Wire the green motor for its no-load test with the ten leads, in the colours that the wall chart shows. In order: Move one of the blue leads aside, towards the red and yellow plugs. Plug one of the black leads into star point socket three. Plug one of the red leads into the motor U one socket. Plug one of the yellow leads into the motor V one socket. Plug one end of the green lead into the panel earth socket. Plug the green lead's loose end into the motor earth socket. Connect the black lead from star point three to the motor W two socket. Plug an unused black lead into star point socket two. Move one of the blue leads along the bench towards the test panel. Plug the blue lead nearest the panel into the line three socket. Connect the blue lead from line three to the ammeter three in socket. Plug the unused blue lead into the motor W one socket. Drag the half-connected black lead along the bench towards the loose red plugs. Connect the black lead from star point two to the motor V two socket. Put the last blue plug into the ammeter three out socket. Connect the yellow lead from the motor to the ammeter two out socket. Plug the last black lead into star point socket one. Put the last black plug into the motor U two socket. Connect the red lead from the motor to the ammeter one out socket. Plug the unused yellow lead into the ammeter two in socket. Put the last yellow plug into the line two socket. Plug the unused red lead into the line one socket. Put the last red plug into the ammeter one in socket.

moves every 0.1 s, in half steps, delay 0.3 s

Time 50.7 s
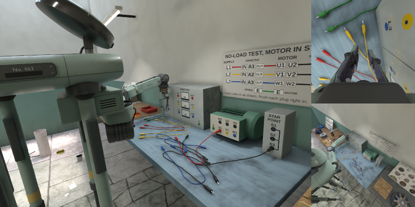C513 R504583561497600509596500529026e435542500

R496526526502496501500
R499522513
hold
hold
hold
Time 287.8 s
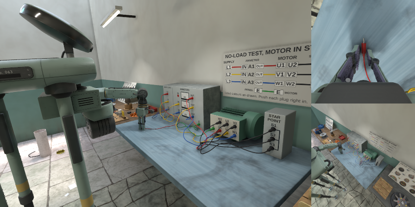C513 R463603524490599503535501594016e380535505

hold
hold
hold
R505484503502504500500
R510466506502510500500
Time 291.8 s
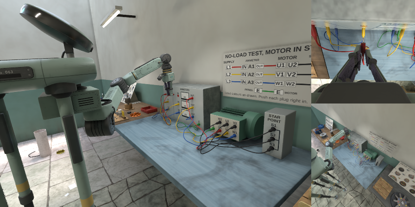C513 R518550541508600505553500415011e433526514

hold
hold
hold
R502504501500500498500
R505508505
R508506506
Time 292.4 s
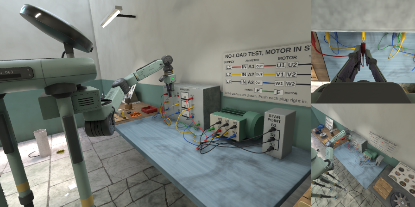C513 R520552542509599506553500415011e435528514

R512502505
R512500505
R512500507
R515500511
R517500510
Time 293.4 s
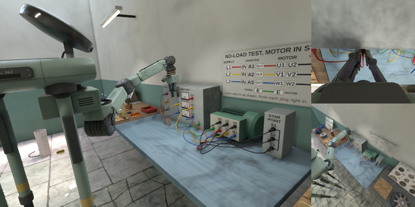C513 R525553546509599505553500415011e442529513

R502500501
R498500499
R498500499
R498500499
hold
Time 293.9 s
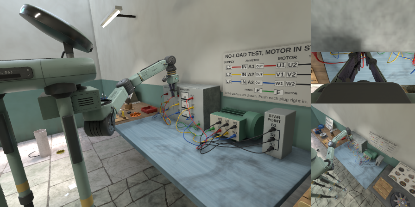C513 R525553546509599505553500415011e442529513

hold
R498500499500500500515
hold
hold
R500500500
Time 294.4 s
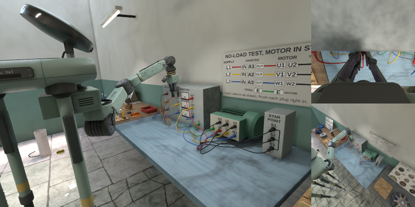C513 R525553546510599506553500415011e441529514

hold
hold
R493490496
R483474490
R472460478500500500514e476474496
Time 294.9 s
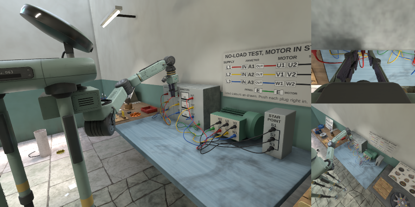C513 R525553546510599506553500415026e441529514

R464452463e466470494
R455454443e456476496
R449462420e446482497
R449472408e441486496
R449476401e445486495
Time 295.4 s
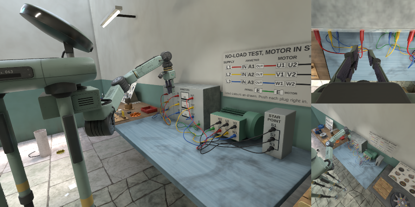C513 R518544539511599506553500415026e436525513

R455480410e457488494
R461484423e468490494
R469488442e478490493
R480492460
R488496476
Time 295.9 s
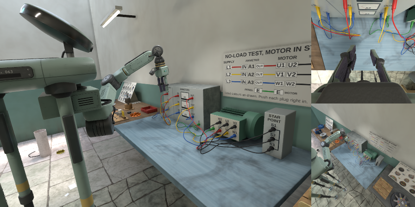C513 R505537515511599507553500415040e420521512

R496498491
hold
hold
hold
hold
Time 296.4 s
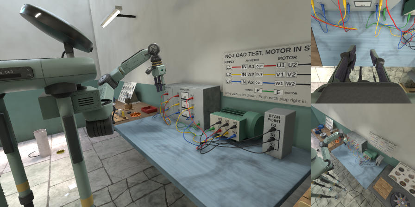C513 R501536508511599506553500415040e416519511

hold
hold
hold
hold
hold
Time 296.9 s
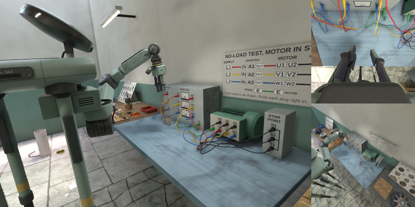C513 R501536508510599506553500415040e416519511

hold
hold
hold
hold
hold
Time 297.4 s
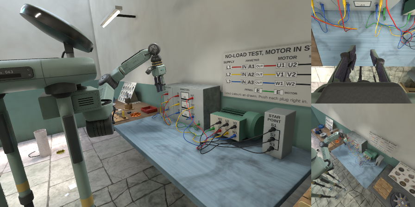C513 R501536508510599506553500415040e416519511

done
